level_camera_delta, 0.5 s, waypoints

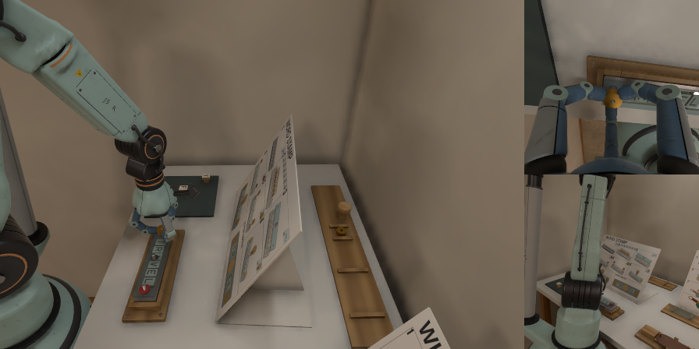R -237 573 566, 0 100 0, -36 0 -93, 17, tips 0 -16 131, 16 9 131, -14 7 132. Base. Camera 618, 1 58 82, 100 -1 0

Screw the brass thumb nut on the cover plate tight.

R500500500500501500507t500495500i504502500m496502501 B500500500
